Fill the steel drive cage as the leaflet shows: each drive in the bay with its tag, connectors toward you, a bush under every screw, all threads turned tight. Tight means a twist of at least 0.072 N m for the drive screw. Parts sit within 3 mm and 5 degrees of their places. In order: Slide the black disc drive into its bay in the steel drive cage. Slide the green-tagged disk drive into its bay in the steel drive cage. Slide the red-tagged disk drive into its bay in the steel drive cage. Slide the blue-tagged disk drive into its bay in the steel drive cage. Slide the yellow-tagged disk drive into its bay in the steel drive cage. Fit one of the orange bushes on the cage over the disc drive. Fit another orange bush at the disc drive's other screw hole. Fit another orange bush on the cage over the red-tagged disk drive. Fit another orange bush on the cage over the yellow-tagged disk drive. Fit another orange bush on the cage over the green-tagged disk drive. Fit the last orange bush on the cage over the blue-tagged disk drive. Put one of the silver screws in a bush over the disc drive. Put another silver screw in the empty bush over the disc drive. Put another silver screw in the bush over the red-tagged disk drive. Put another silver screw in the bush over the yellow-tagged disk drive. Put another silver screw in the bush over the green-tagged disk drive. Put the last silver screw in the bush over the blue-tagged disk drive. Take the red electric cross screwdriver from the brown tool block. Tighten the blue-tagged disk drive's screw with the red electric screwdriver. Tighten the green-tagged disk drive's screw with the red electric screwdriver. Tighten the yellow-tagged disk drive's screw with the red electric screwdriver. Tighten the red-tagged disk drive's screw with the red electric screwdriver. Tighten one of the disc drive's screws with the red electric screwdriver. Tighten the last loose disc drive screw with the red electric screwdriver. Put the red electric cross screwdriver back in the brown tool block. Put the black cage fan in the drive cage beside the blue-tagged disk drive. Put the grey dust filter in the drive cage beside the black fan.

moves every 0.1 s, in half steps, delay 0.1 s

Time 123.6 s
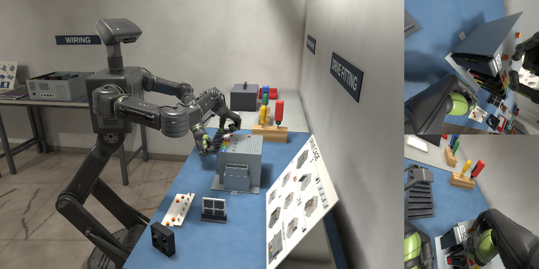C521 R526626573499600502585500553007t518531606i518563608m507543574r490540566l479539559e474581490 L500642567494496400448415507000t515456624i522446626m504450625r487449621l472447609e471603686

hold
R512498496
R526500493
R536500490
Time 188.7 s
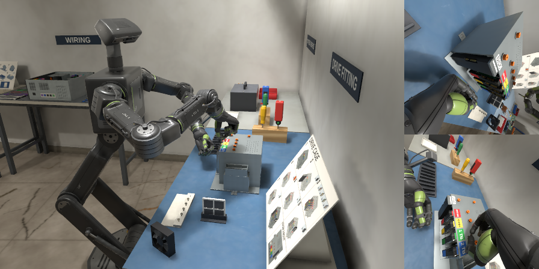C521 R521619545500600501578500563000t517535607i519554608m506544567r490541560l479540555e457589472 L500642567494496400448415507000t515456624i521446626m504449625r487449621l472447609e471603686

R571498569501490497500t501505498m500500499r500501499l500501499
R569498570499490498500i501496498m500501498
R568498568498488496500r500501498l500501498
R560500557500490496500m500500498
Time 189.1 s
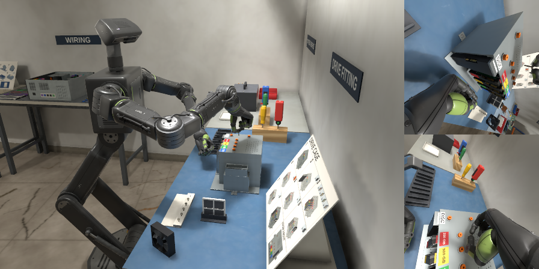C521 R537618561499600501572500570000t518535607i519554608m506544567r490541559l479541554e472588489 L500642567494496400448415507000t515456624i521446626m504449625r487449621l472447609e471603686

R547502545501494497500m500500499
R528512528501496497500
R513520511
R504514503
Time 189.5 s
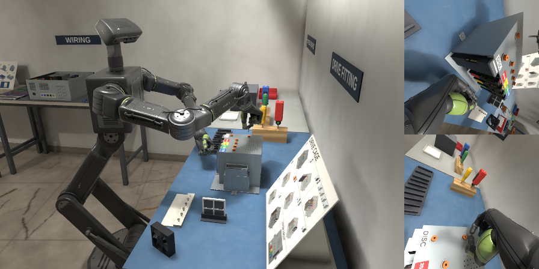C521 R548620571500600501567499574000t518535607i519554608m506544565r490542558l478541553e479588502 L500642567494496400448415507000t515456624i521446626m504449625r487449621l472447609e471603686

R499502498500500500500
hold
hold
R496502500
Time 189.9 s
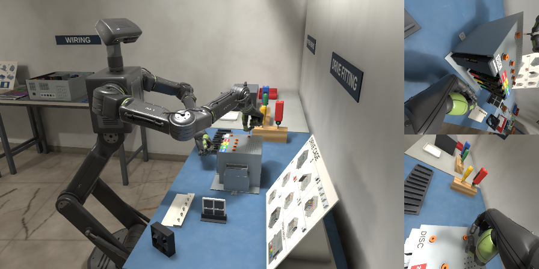C521 R549622571500600501567499574000t518535607i519554608m506545565r490542558l478541553e479589503 L500642567494496400448415507000t515456624i521446626m504449625r487449621l472447609e471603686

R494506501
R496506500
hold
R497498499
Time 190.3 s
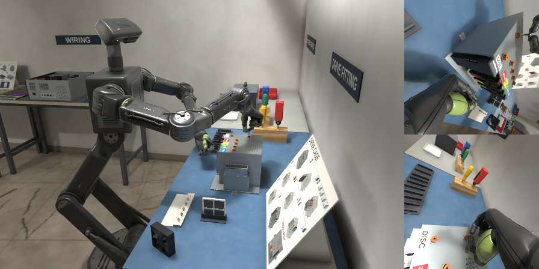C521 R548623572500600501567499574000t518535607i519554608m506545565r490542558l478541553e479590502 L500642567494496400448415507000t515456624i521446626m504449625r487449621l472447609e471603686

hold
hold
R497502499
R497504499
hold
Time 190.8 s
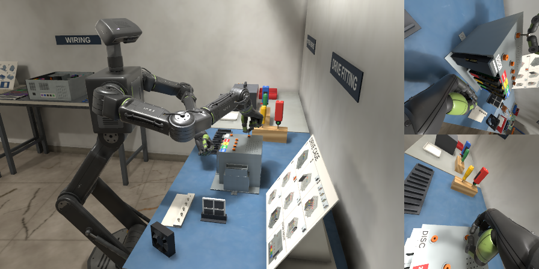C521 R548624572500600501567499574000t518535607i519554608m506545565r490542558l478541553e479590502 L500642567494496400448415507000t515456624i521446626m504449625r487449621l472447609e471603686

R497500499
hold
hold
R497506499
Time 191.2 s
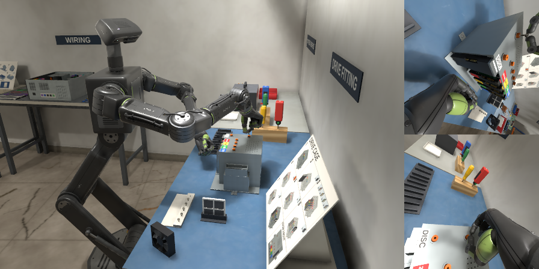C521 R548624571500600501567499574000t518535607i519554608m506545565r490542558l478541553e479590502 L500642567494496400448415507000t515456624i521446626m504449625r487449621l472447609e471603686

R497512499t500504498i500497498
R497510499t500501499i500499499
Rt500499500i500501500
Rt500496500i500503500
